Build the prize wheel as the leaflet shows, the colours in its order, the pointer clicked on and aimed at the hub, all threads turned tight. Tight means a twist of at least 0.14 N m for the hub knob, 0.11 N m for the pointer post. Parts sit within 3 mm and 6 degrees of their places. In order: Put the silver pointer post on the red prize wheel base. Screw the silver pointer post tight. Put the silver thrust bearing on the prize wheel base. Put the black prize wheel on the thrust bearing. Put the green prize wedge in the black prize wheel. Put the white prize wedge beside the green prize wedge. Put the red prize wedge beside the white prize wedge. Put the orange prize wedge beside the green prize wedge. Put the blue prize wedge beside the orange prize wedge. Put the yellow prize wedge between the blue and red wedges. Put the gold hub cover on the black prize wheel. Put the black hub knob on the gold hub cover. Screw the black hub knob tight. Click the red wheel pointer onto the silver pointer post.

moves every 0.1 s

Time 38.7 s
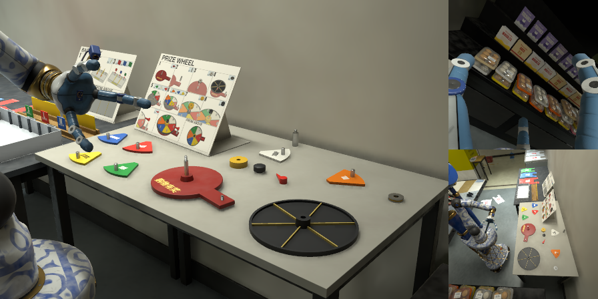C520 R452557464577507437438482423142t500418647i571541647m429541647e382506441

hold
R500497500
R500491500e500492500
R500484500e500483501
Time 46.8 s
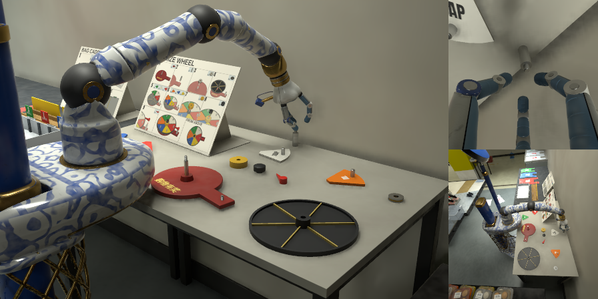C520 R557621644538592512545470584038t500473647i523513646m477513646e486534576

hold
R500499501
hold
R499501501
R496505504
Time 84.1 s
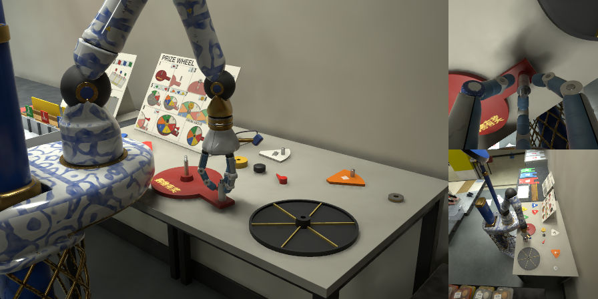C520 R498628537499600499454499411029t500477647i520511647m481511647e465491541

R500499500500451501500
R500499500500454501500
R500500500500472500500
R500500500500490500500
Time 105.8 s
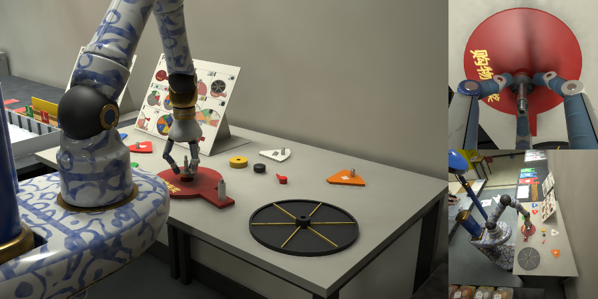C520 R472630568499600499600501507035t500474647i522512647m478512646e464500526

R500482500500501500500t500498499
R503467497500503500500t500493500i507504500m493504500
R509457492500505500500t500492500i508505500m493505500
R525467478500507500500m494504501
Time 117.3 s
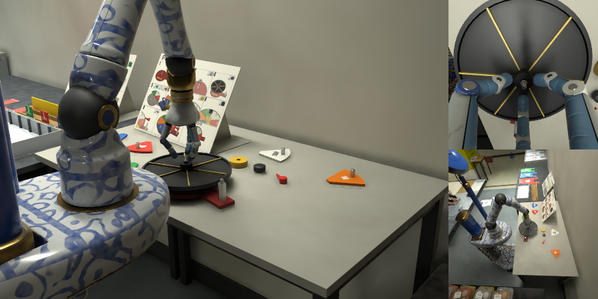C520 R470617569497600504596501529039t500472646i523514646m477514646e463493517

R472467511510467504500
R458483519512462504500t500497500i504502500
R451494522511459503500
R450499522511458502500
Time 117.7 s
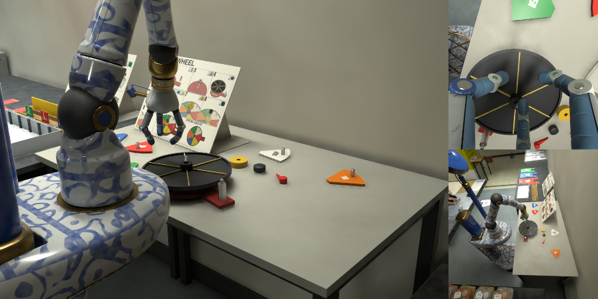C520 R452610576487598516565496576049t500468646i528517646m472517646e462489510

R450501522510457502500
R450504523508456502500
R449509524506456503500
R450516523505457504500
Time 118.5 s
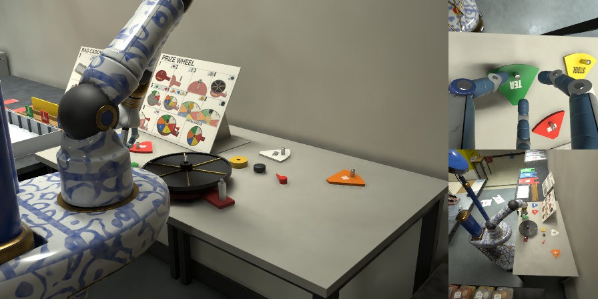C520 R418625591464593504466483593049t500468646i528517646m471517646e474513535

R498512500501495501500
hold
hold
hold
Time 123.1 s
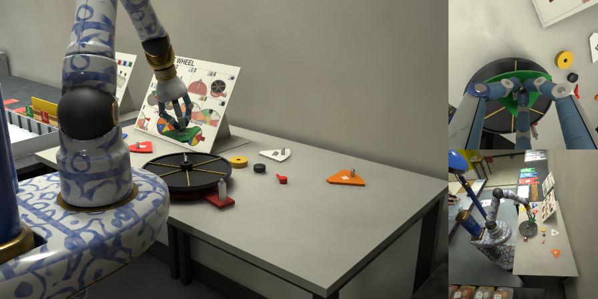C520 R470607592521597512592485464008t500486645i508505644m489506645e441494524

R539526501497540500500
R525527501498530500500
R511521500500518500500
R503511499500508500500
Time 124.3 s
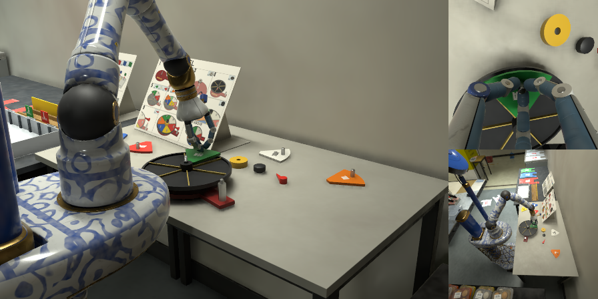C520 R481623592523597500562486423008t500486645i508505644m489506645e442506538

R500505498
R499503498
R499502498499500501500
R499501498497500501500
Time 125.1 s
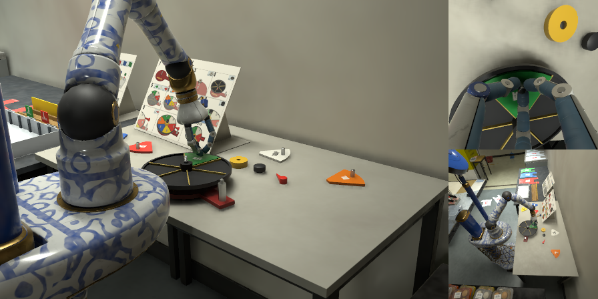C520 R481626590520598495562483423008t500486645i508505644m489506645e443508540

hold
Ri496497498m508495495
hold
Rt500504498i497498499m506496497
Rt500501499i499499499m502499499
R500499500t500499500i500500499m499500500
R500498500t500499500i501501500m499501500
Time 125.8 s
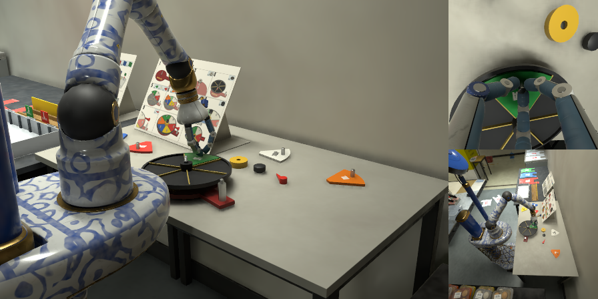C520 R481625591520598495562483423009t500485645i509505644m489507645e443508540

R501496500t500498500i502501500m498501500
R502491500t500498500i502501500m498501500
R506486502502502499500t500497500i503501500m497501500
R523487509510507499500t500499500i502501500m498501500
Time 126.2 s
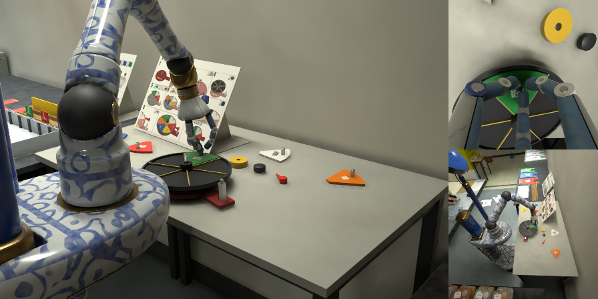C520 R482622591521598496561484423014t500483645i511506644m487508645e443506539

R542490517518513499500t500498500i505503501m497502500
R555494521524517500500t500498501i505503502m497502501
R558498523527520502500i505503502
R559501523528522506500t500498501m498501501
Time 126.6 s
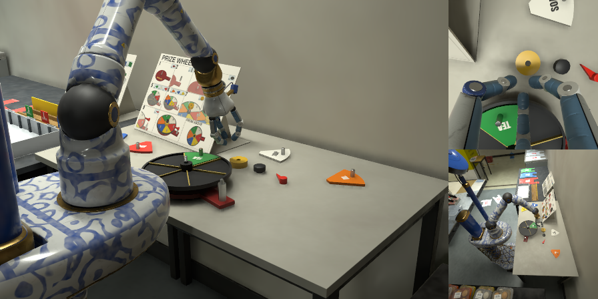C520 R503619601522595522540511409022t500480646i516509646m483510646e455506536

R560501523527522509500i502501501
R562500523523522512500
R561501523520521514500
R557508522516519515500e555538491
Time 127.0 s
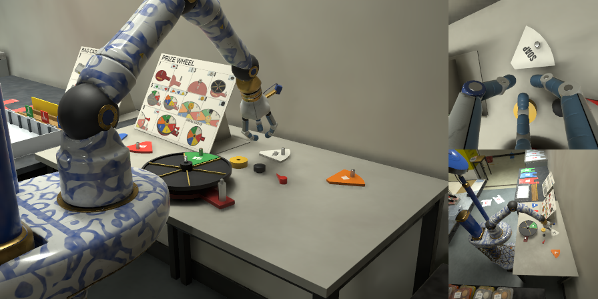C520 R525619611518589543509542410025t500479646i517510647m483510646e479515533

R551515520512515514500
R533519513508510510500
R516519506505506506500
R505511502503503503500
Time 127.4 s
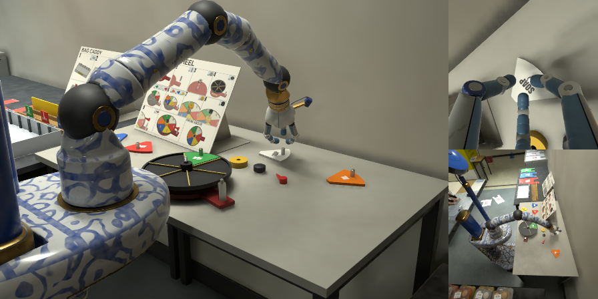C520 R542626619511585552483553417025t500479646i518510647m483510646e492530533

R501504500
hold
hold
R500505501501500500500
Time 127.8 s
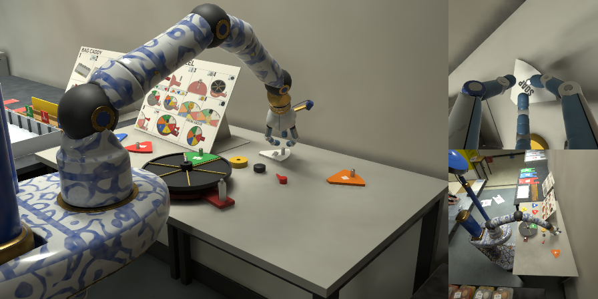C520 R543627619511584553481554418025t500479646i518510647m483510646e493531532

R499511502
R499515503
R499515502
R500513500
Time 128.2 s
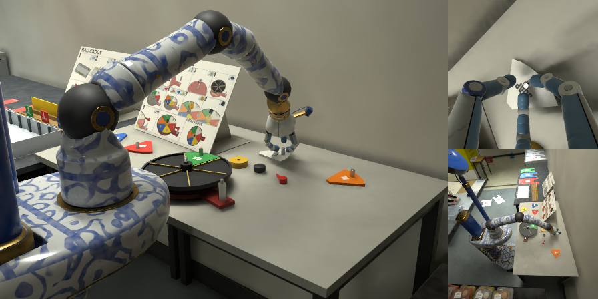C520 R542633620511584554481555418025t500479646i518510647m483510646e494535533

R500510499
R500505500
hold
Ri501501500
hold
Rt500502500i498499500m502499500
Rt500505500i496498500m504498500
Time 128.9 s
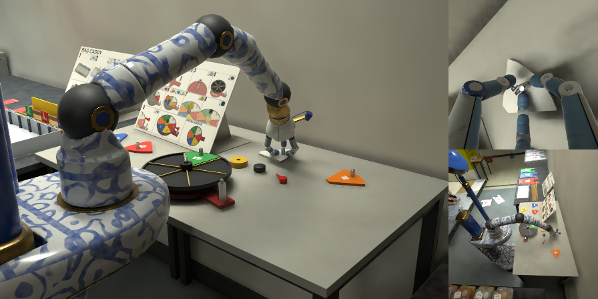C520 R542636620511584554481555418024t500480646i518510646m483510646e495536534

hold
Rt500505500i496498500m504498500
Rt500505500i496498500m504498500
Rt500505500i496498500m504498500
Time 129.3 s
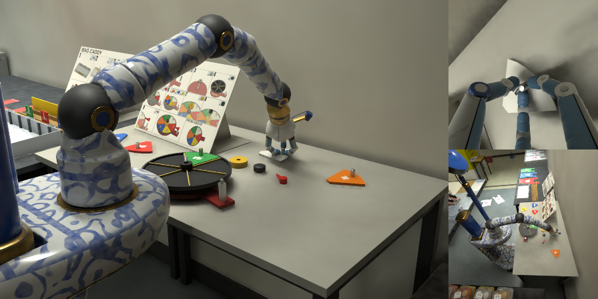C520 R542636620511584554481555418014t500486647i513508646m487508646e495536534

Rt500501500i496498500m504498500
Rt500499500i501500500m502499500
Rt500504498i496497498m504498498
Rt500509496i492495495m507496495
R500499500m507496496
R500491500t500507497
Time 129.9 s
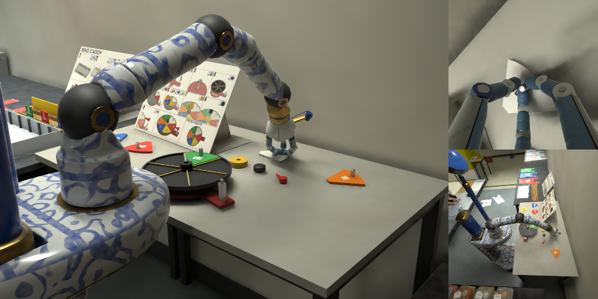C520 R542636620511584554481555418009t500488646i512506646m490506646e495536534

R499481499500499500500
R495466494499497501500t500505498i492496496
R489456487498494502500
R480458477497491502500t500506497i491495495m508495495
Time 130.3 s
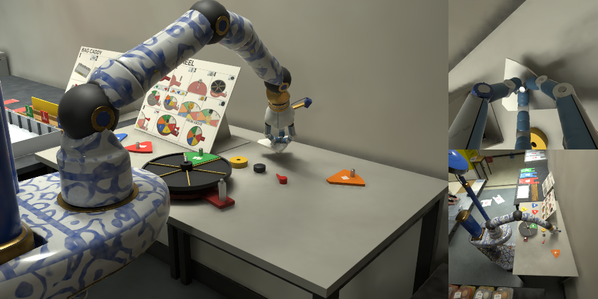C520 R540623617508584553484554417009t500488646i511507646m489506646e493526530

R471465468496490502500i490494495m509494495
R464476462496489503500t500507496i489494494m511494494
R460485459495488503500
R460493458495487503500e493472472
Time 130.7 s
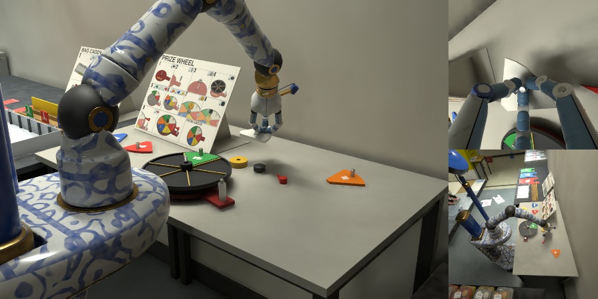C520 R526612602498587549497549413008t500489646i511507646m490506646e488509519

R459498458495487503500
R459499457494488503500
R459501458494488503500
R461507460495489503500
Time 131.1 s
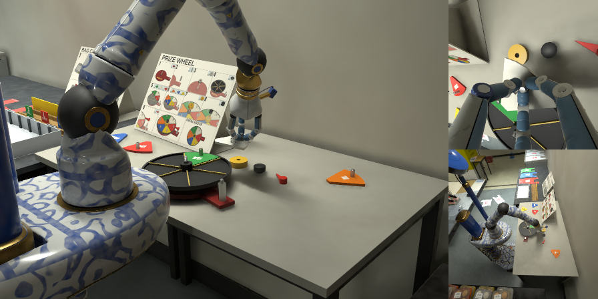C520 R508612583488590541512543410008t500489646i511506646m490506646e483499508

R466513464496491502500
R478517477497494501500
R489517489498496501500
R496511496
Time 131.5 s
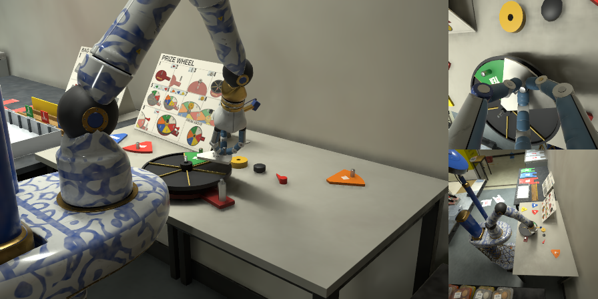C520 R498618572483592537520540410008t500489646i511507646m490506646e484497505

hold
hold
hold
R499504501501498497500
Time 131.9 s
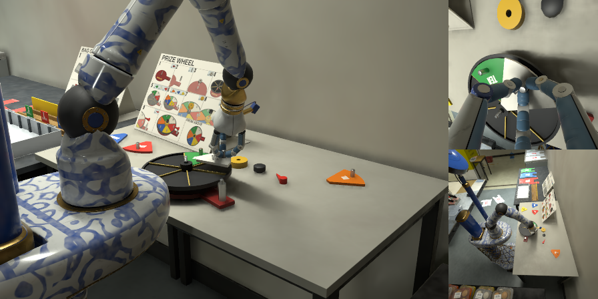C520 R498619572483592536520539410008t500489646i511507646m490506646e484498505

R497507502502496494500
R497507502502496494500
R498507500502498496500
R499506500
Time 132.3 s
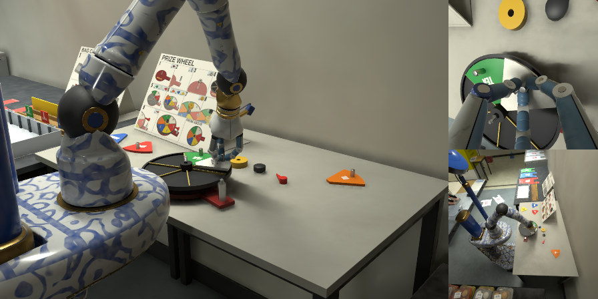C520 R497622573488592538527540412008t500489646i511507646m490506646e485499506

R498504500t500506498i488495494m511495494
R498503500
R497502499500500501500
R497501499500500502500
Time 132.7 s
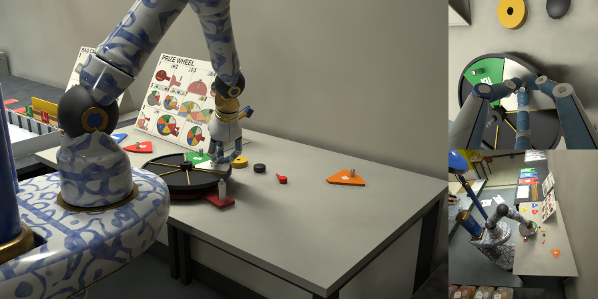C520 R496624573488591539527540413008t500489646i511507646m490506646e486500506

R498502499499500503500
R500502500499500504500
R502503500500500503500
R502502500500500502500
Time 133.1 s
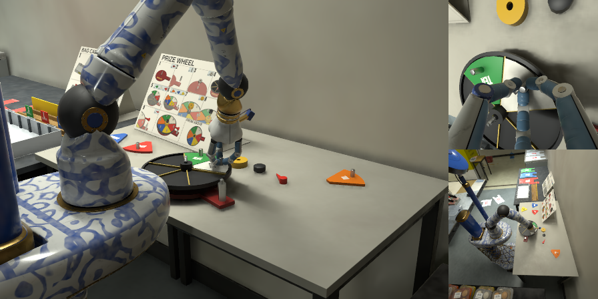C520 R496625573483591538525541412008t500489646i511507646m490506646e488501506

hold
hold
hold
R502496500t500506497m512496494
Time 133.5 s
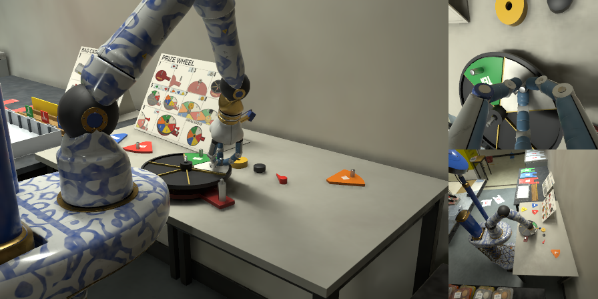C520 R496625573483591538525541412008t500489646i511507646m490506646e488501506

R504493500
R504491500
R503490501
R501491501
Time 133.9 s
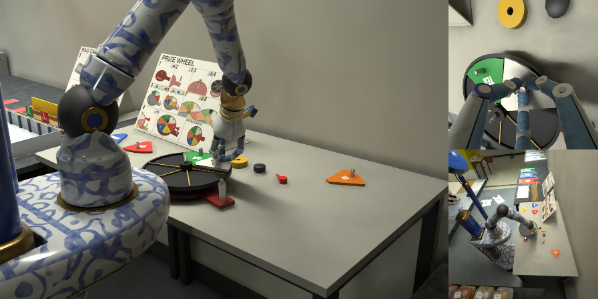C520 R497622573483591538525541412008t500489646i511507646m490507646e486500505

R500493500
hold
hold
hold
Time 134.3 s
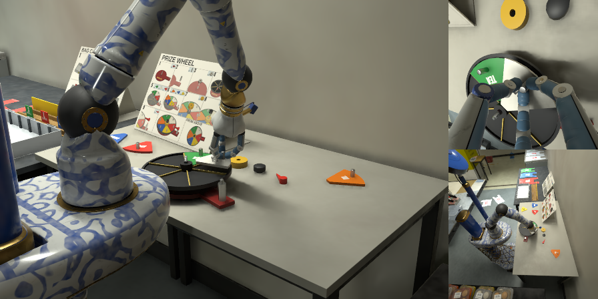C520 R497620573483591538525541412008t500489646i511507646m490507646e485499505

R499502500501499497500
R498504500502499494500
R498504500501500494500
R499504499
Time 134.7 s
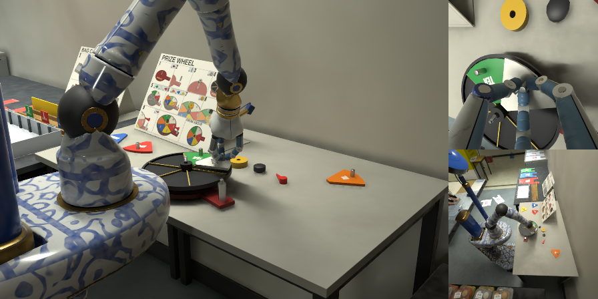C520 R497621573488591539528541413008t500489646i511507646m490507646e485498505

R499505499500500499500
R499505499
R498503500
R497501500500500501500
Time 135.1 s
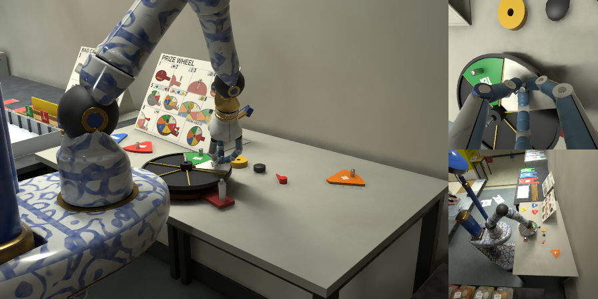C520 R496623573489591539528541413008t500489646i511507646m490507646e486499505

R497501499500500502500
R498502499500500503500
R500503500500500504500
R501503500499500504500i488494493m513496493
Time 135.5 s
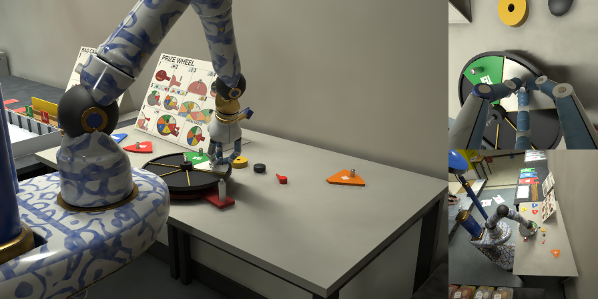C520 R496624572485591539527542413008t500489646i511507646m490507646e488500505

R501501499499501502500
R500500499500502500500
hold
hold
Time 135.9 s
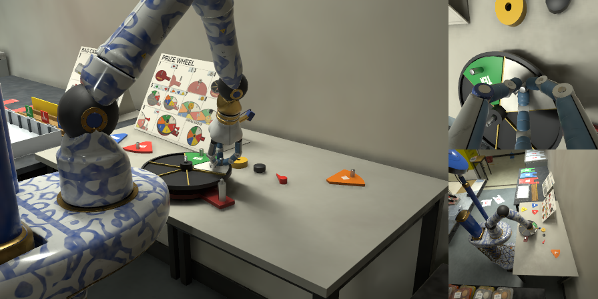C520 R496625572485591539524541412008t500489646i511507646m490507646e488501505

hold
R500499499t500503499i494497497m506498497
Rt500499500i499500500m501500500
R500498500i501500500m499500500
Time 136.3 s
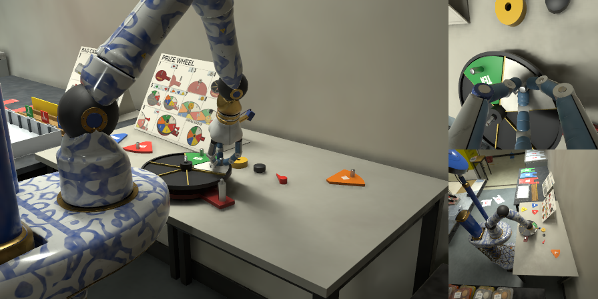C520 R496625572485591539524541412010t500488647i512507647m489507647e488501505

R500496500t500499500i501501500m499501500
R500491500t500498499i502501499m498501499
R498485502500498499500t500497499i502501499m498502499
R487478513501494496500t500493500i506503500m495503500
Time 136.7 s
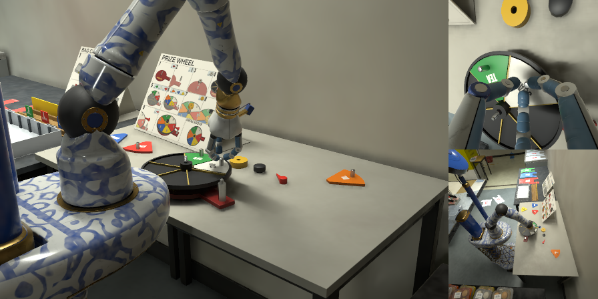C520 R496621572485591539526541413014t500486646i513508646m487508646e485498505

R474475525501489493500t500493501i505502501m495503501e472485507
R464482534501485490500e470490517
R459492539501482488500e469496526
R456498542501480486500e467500532
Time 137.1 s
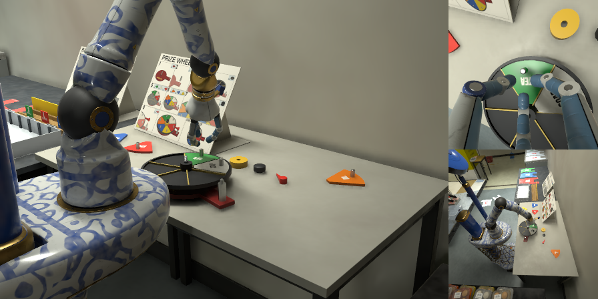C520 R479614587491592537553536423025t500479647i518510647m483511647e472494512

R455499542501479485500m499500500
R454499542500478485500
R455500541500477485500
R455499541499477484500
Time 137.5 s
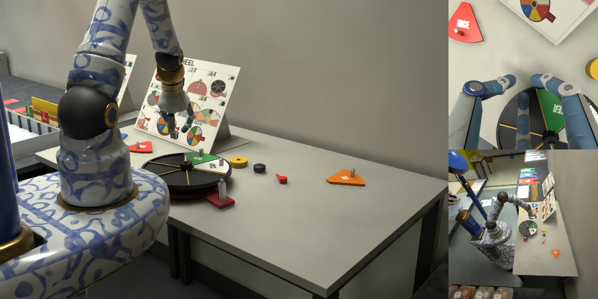C520 R460614605499593536582521446026t500479647i518510647m482511647e455496525

R455499541499477484500
R454499541498477485500
R456500541498478485500
R456503541498479486500e468525524
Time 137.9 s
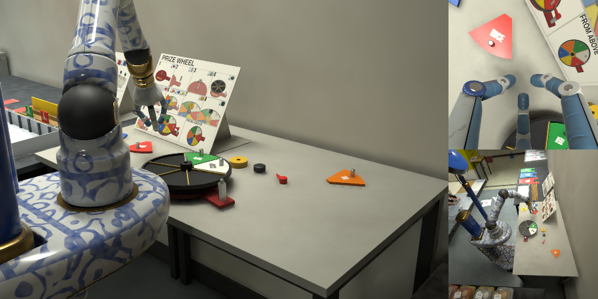C520 R440614622508594534597500477026t500479647i518510647m482511647e437503536

R456508540498480487500
R462519535498482489500
R469527528498485490500
R482527517499490493500
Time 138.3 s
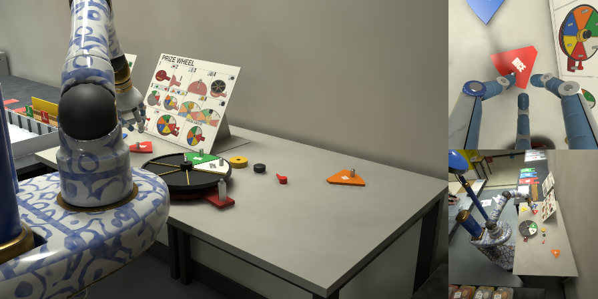C520 R425623636515593533599484502026t500479647i518510647m482511647e425518547

R492521507500494497500
R499512501500497499500
hold
hold
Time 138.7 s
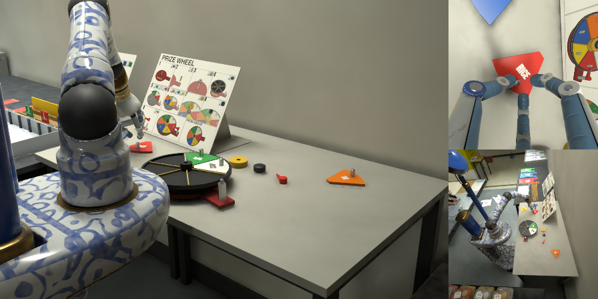C520 R424627637515593533598482506026t500479647i518510647m482511647e423523549

hold
R501506498
R501512497
R501516497
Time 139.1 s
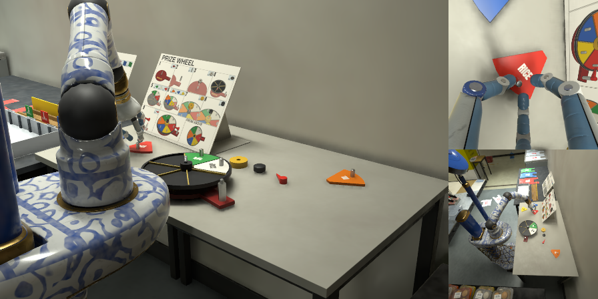C520 R424630636515593533598482505026t500479647i518510647m482511647e423524550

R501517498
R501515498
R501510499
R500505500
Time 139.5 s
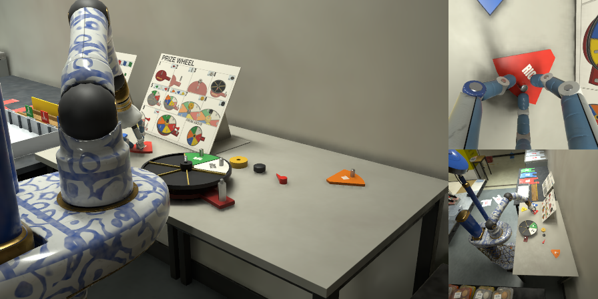C520 R425636636515593533598482505026t500479647i518510647m482511647e422527551

R500502500
hold
hold
Rt500505500i495497500m504497500
hold
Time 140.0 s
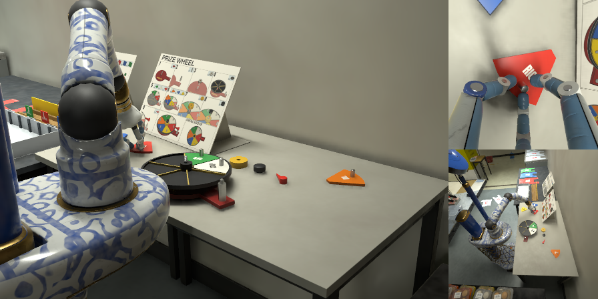C520 R425636636515593533598482505021t500482647i516509647m483509647e422527551

Rt500505500i495497500m504497500
Rt500505500i495497500m505497500
Rt500505500i495497500m505498500
Rt500505500i494497500m505498500
